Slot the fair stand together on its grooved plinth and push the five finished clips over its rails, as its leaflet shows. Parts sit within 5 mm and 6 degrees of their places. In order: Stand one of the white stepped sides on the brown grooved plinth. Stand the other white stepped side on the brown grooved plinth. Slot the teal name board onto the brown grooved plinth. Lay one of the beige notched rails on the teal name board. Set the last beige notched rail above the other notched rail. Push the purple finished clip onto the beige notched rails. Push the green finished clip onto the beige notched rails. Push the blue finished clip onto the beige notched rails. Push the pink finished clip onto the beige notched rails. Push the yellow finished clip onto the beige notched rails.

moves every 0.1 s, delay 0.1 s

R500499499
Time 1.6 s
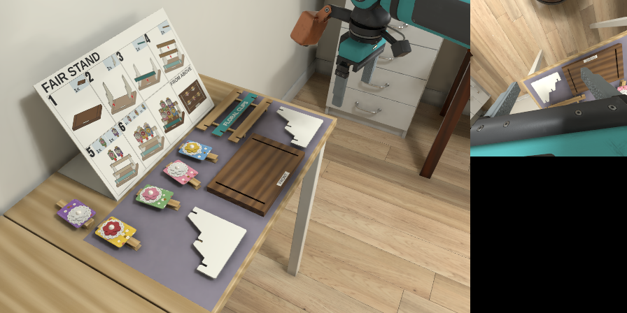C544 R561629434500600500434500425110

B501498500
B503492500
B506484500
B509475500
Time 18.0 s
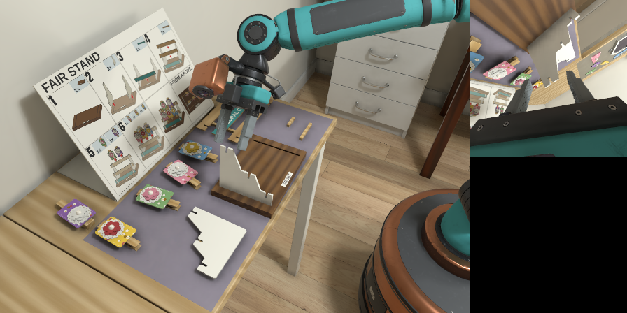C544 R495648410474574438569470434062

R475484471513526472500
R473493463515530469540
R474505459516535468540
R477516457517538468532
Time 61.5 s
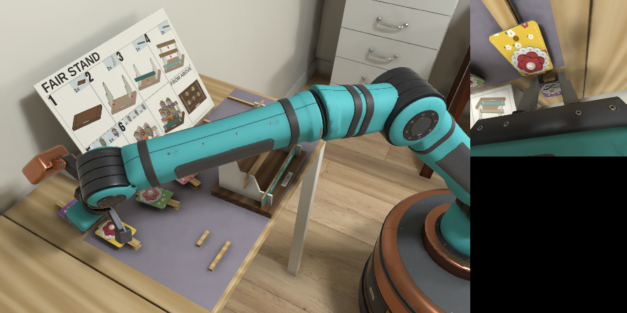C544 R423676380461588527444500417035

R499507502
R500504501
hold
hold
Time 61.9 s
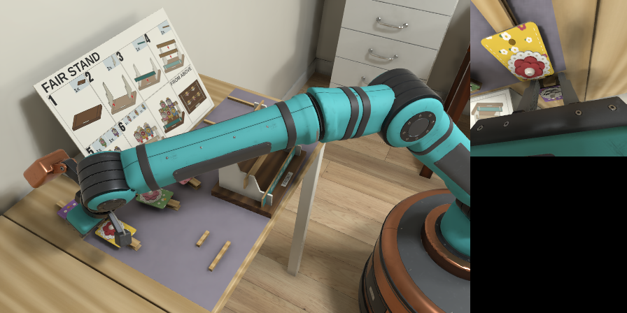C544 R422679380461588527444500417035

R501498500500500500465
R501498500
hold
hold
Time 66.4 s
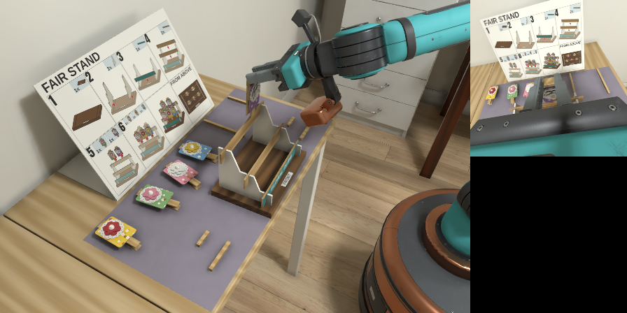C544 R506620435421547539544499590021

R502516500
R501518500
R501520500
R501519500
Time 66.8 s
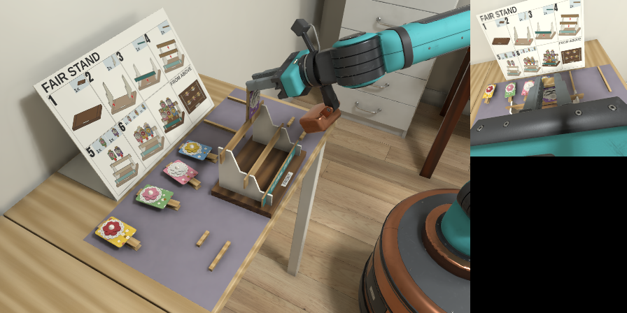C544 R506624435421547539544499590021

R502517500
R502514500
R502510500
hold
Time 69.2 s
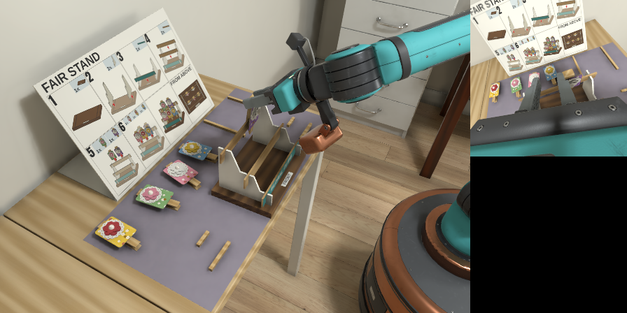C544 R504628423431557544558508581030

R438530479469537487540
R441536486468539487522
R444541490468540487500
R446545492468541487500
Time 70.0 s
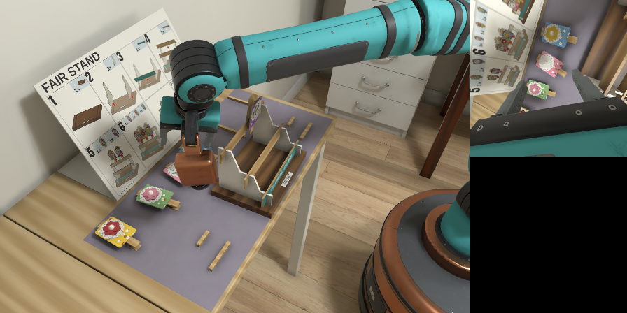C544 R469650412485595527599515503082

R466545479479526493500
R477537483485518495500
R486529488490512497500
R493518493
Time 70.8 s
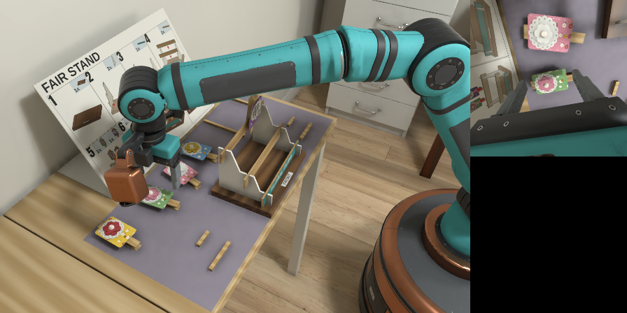C544 R455670405500600501593500464082

R501499500
R501500500
R501505500
R501511500
R501516500
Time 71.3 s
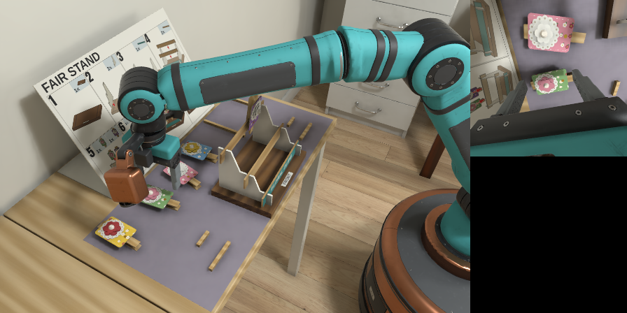C544 R455670405500600501594500465082

R501517500
R501515500
R501511500
R501507500
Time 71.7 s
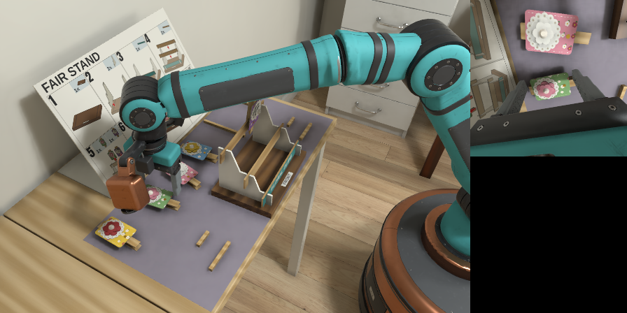C544 R455676405500600501594500465082

R501504500
hold
hold
hold
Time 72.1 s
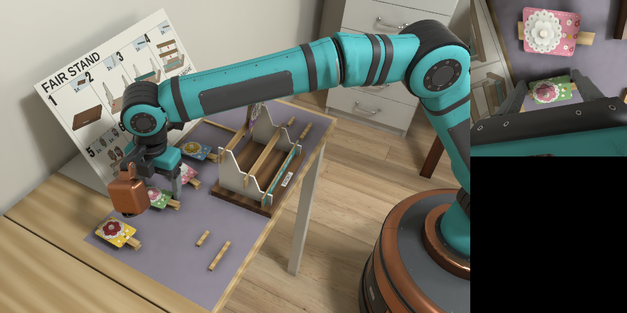C544 R455678405500600501594500465082

R502498500499501501460
R502498500499501501460
R502498500500500500460
R501498500500500500490
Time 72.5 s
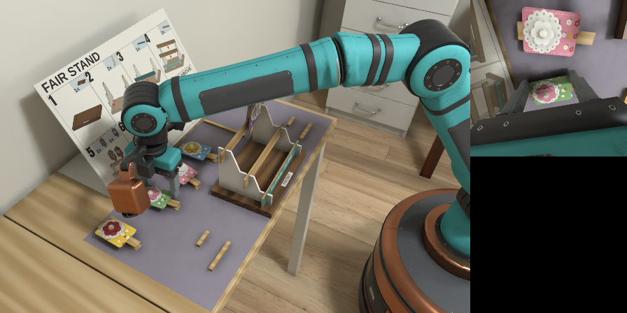C544 R455678405500600500593500464071

R501499500500500500490
R501499500500500500490
hold
R501498500
hold
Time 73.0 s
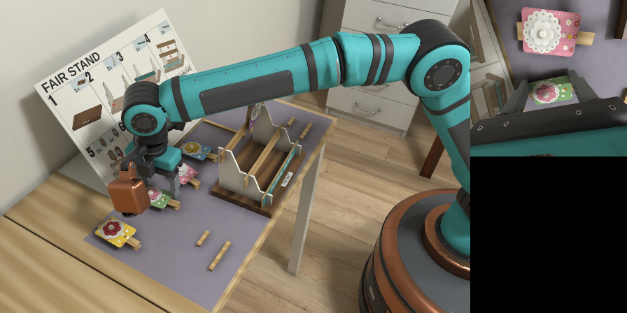C544 R455678405500600500593500464071

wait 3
R501489500500500501500
R502479501501500502500
R505462501504501508500
R509449502508502515500
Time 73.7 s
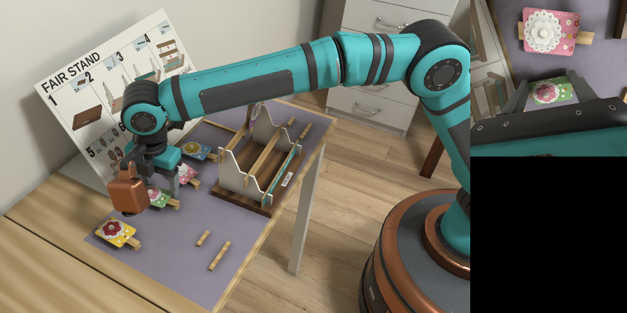C544 R455676405500600500593500464071

R518439504514504523500
R527434506519506530500
R535435507523506535500
R541439509525505538500
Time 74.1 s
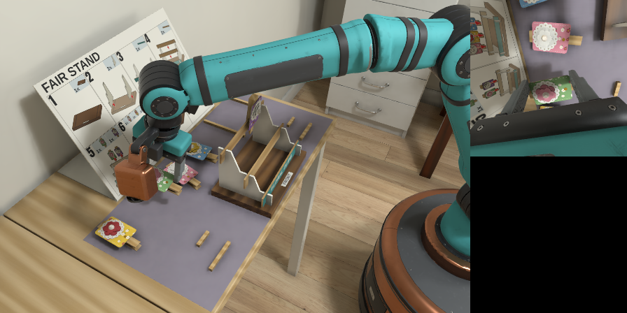C544 R458664405486599509591517462071

R543442509525503540500
R544445510524502540500
R543446510522499541500
R544448510521497540500
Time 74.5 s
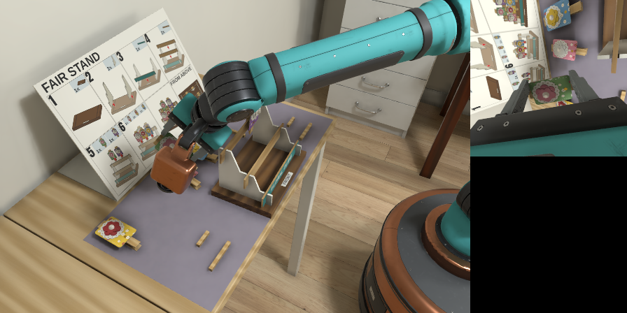C544 R470644409448577536571563468071

R545451512518495540500
R548457514516495538500
R550467517513494535500
R551478520511495532500
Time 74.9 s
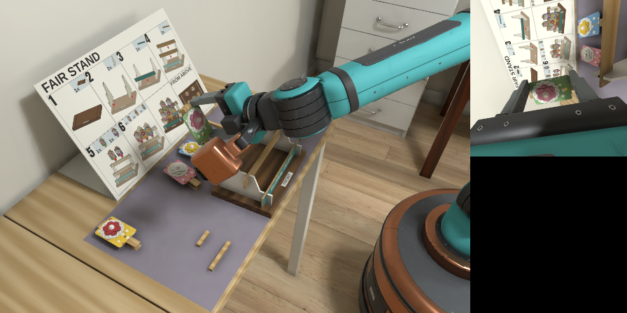C544 R481631413424546546544588483071

R548491521509495527500
R542501521507496523500
R531510518506498517500
R521514514504499512500
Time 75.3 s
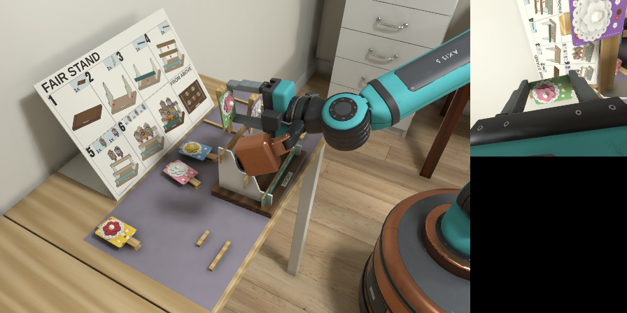C544 R497625419411512545511599496071

R512512509503500507500
hold
hold
hold
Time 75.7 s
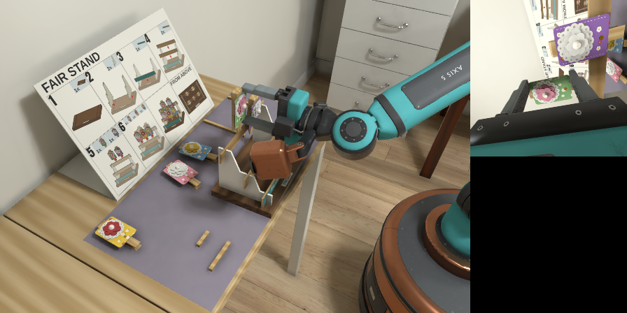C544 R502629423410501544501600500071

hold
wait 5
R501503501
R501507501
R501511501
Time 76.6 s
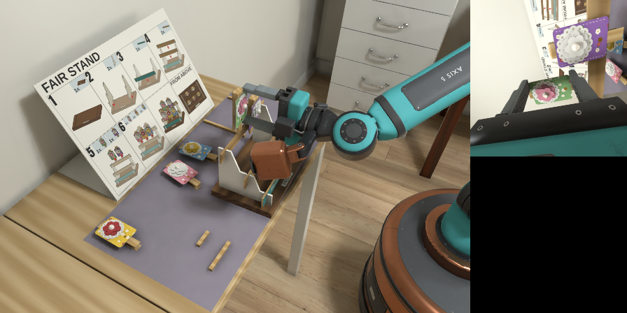C544 R503629423410500544500600500071

R501512500
R501514500
R501516500
R501518500
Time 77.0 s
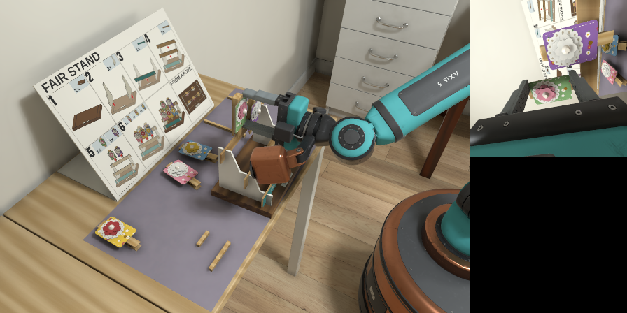C544 R502633423410500544500600500071

R501519500
R501519500
R501517500
R501514500
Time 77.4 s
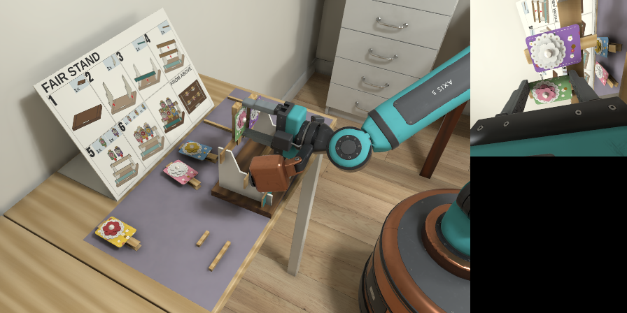C544 R502639423410500544500600500071

R501510500
hold
hold
hold
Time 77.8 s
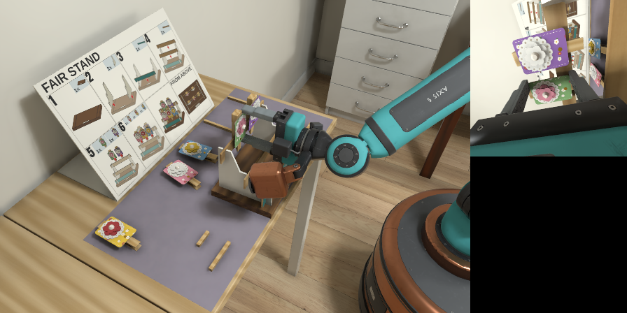C544 R502643423410500544500600500071

hold
R502497500500500500510
R502496500500500500509
R502495500
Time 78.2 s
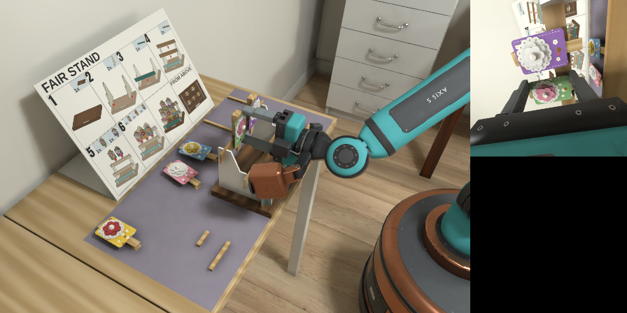C544 R502643423410500544500600500079

R502496500
R508495497
R515493493
R521491488500502499500
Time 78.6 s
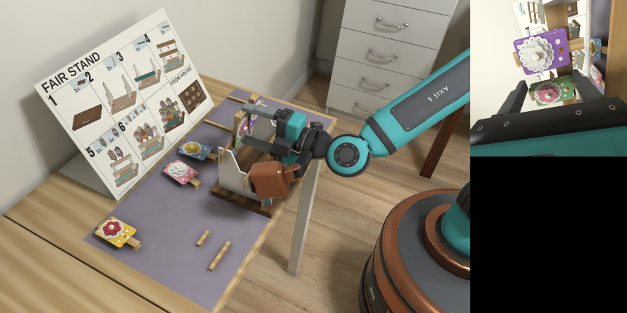C544 R503642423410500544500600500080

R522491483499505498500
R515492475499509496500
R506495467498513493500
R492499459495518489500
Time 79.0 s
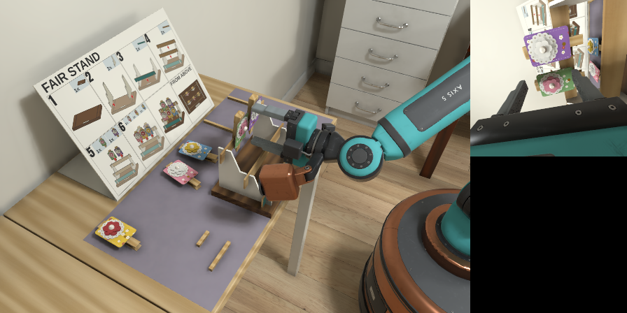C544 R508640419412502548502600500080

R481504454492523484500
R469509457488525478500
R461515463485524473503
R455518475482521469500
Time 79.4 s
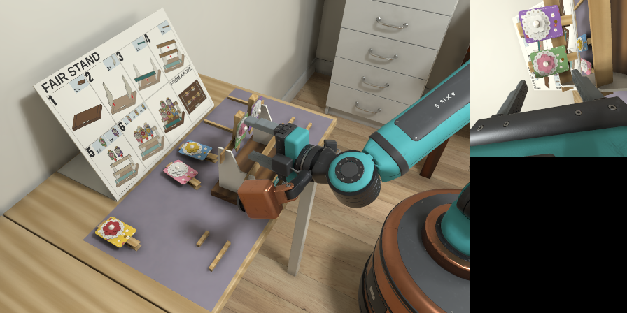C544 R505640409422513562512599494080

R453521486479517466500
R452523498477512464500
R453524507475508463500
R455524517473502463500
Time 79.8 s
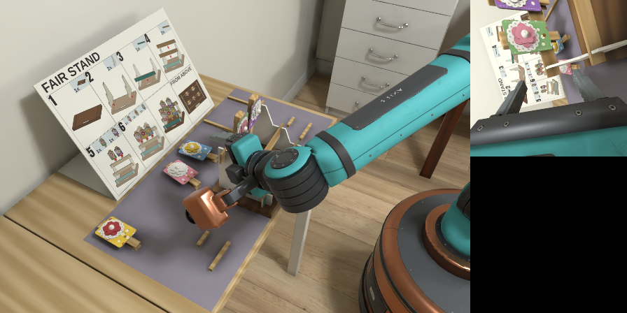C544 R490647401451551571542585468083

R458524525471498464500
R463525535469493466500
R469525544467489469500
R477525553466485474500
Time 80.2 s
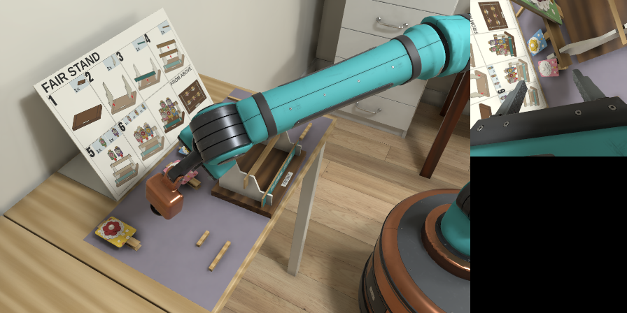C544 R478654406475579556566556450083

R486524559466483479500
R494522557470483485500
R499521549475485491500
R502520536481489495500
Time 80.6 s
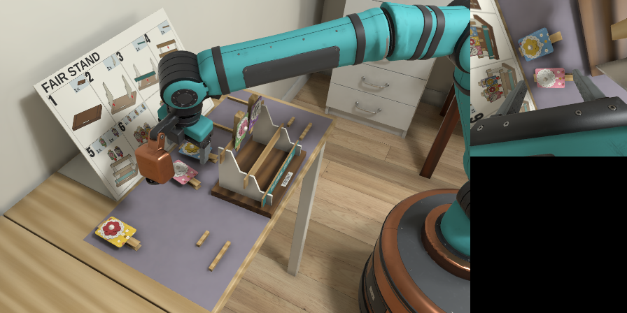C544 R471663423496598519586513450083

R503518525486492498500
R503513514
hold
hold
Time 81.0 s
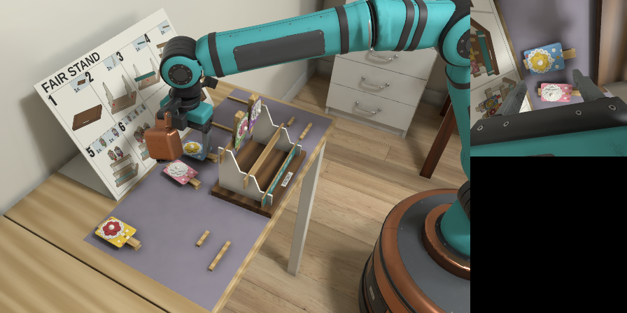C544 R471669433500600502591501458083

hold
hold
hold
R501505501
R501511501
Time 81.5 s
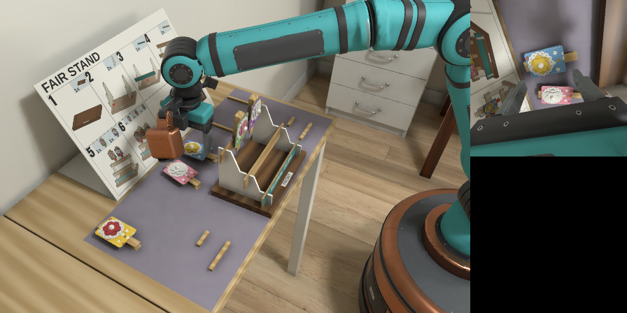C544 R471670433500600500591501459083

R501517501
R501518500
R501515500
R501511500
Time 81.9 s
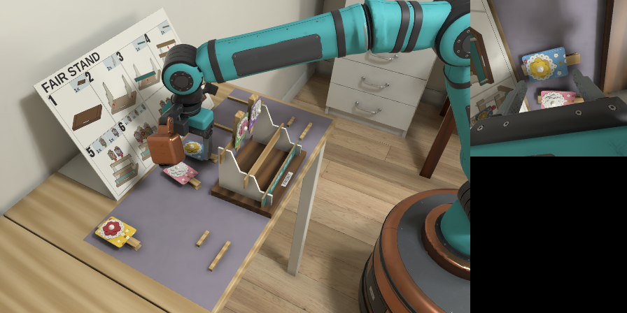C544 R471675434500600500591501459083

R501507500
R501504500
hold
hold
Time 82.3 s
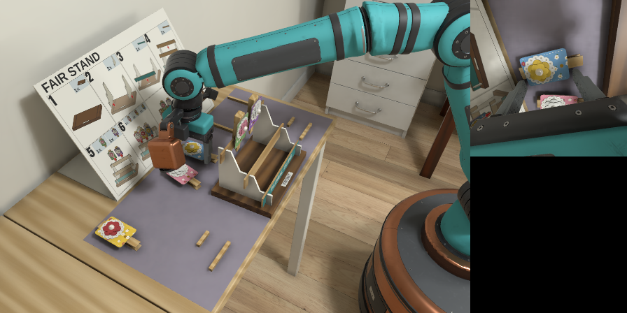C544 R471677434500600501591501459083

R501499500499500500460
R501499500499500500460
R501498500500500500460
R502498500500500500490
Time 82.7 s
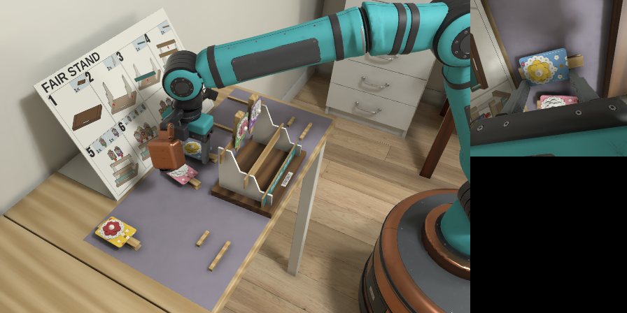C544 R471678434500600500591500459071

R502498500500500500490
R502498500500500500490
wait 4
R501490500
R501480500
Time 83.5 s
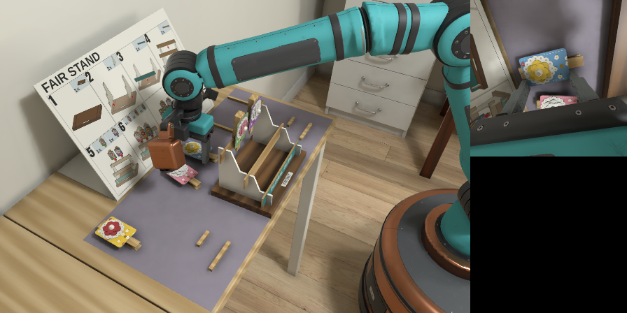C544 R471678433500600500591500459071

R502464500502500502500
R503450499504500505500
R505435498509501511500
R509423496514501517500
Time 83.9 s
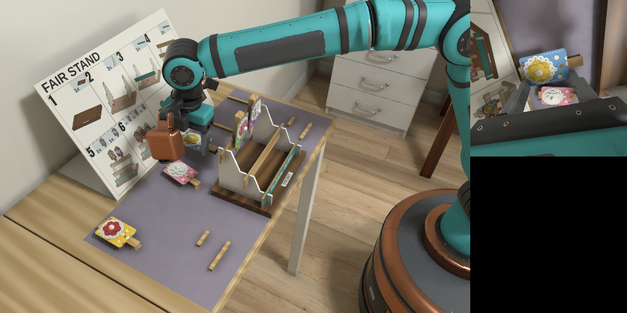C544 R471668433498600502591503459071

R515417493519501524500
R521415489523501529500
R528417486525500533500
R535421483525499536500
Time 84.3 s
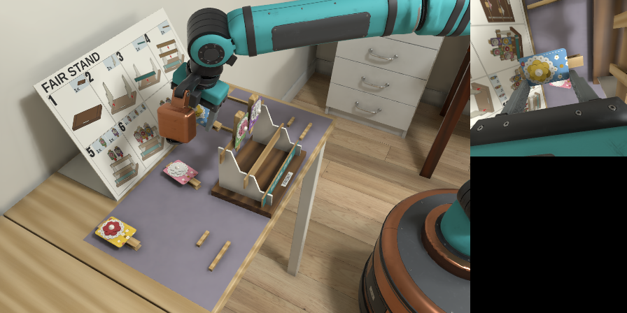C544 R475645431475595521586531461071

R543427482524497538500
R551435481522496539500
R556447481519495538500
R558460482516495536500
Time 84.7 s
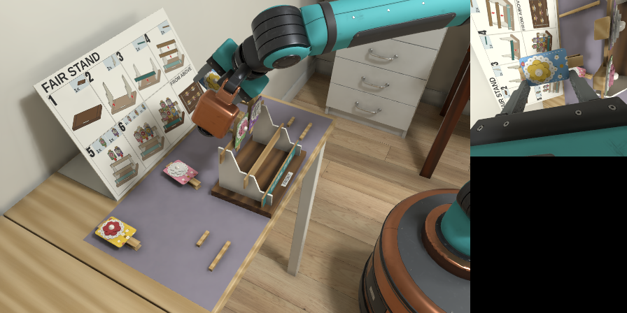C544 R487623427442571541567570475071

R557477486512495532500
R554492490509495529500
R551509496508496526500
R547524501507496525500
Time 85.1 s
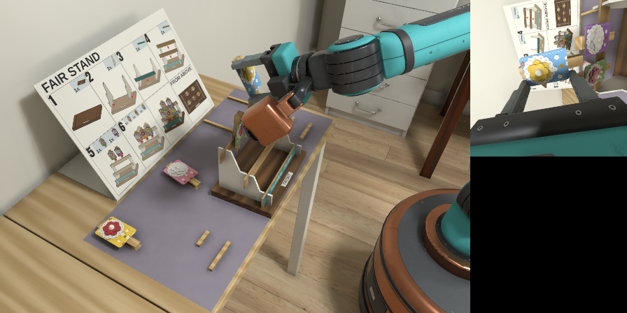C544 R504616423421541545540591488071

R542538507507497525500
R537547509507497525500
R530549510506498522500
R522546509505498518500
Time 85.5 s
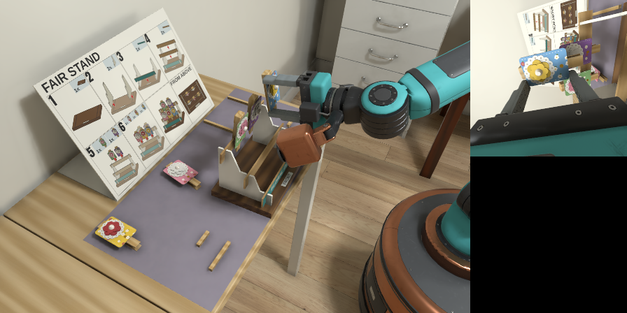C544 R516627425412517545516599495071

R514538507504499514500
R507530506503499510500
R504519504
R502510502
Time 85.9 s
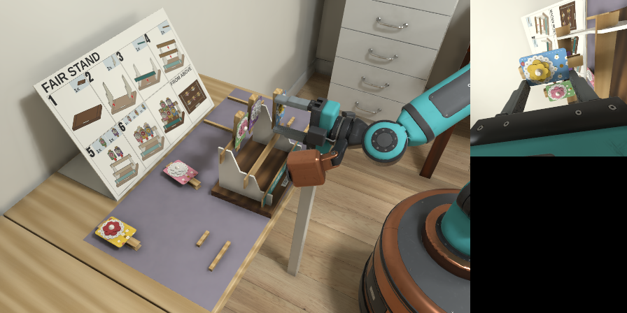C544 R520639427410502544502600499071

hold
hold
hold
hold
R501502501
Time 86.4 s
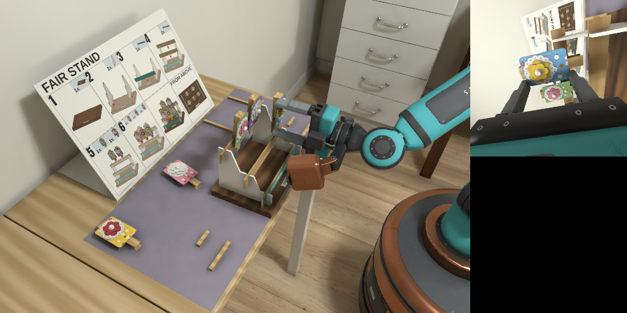C544 R520641428410500544500600500071

R502507501
R502510501500500501500
R502512500
R501514500
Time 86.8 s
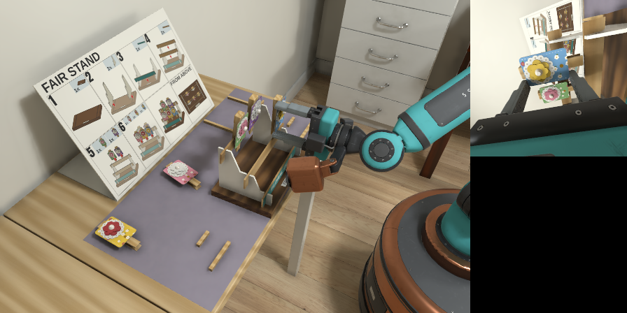C544 R520643428410500544500600500071

R501516500
R501519500
R501520500
R501519500
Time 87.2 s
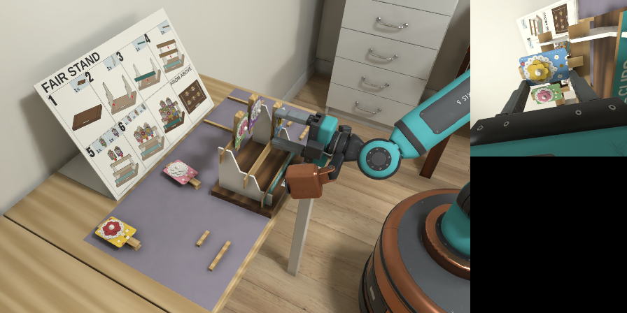C544 R520649428410500544499600500071

R501517500
R502513501
R502510501
hold
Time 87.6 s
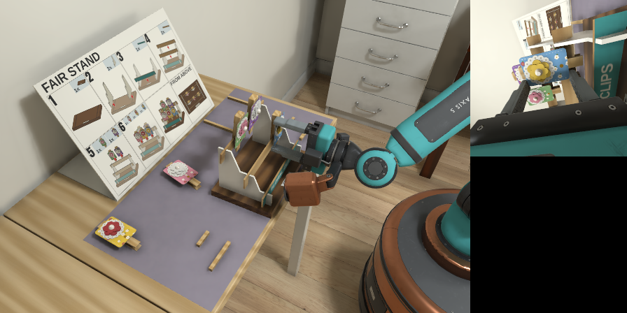C544 R520654428410500544499600500071

R501502500
hold
hold
hold
R501497500500500500510
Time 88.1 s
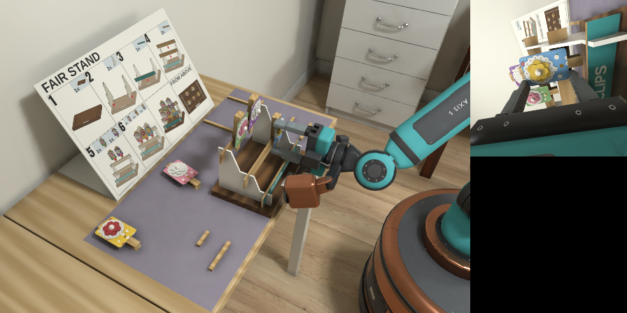C544 R520655428410500544499600500071

R501495500500500500509
hold
R502497499
R509495496
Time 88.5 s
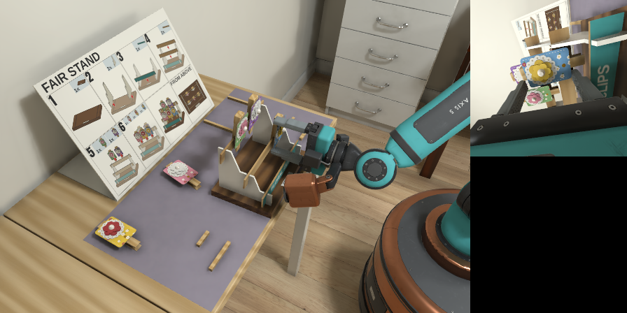C544 R520655428410500544500600500080

R516493492
R522490488500502499500
R522487484499505498500
R513484478499509497500
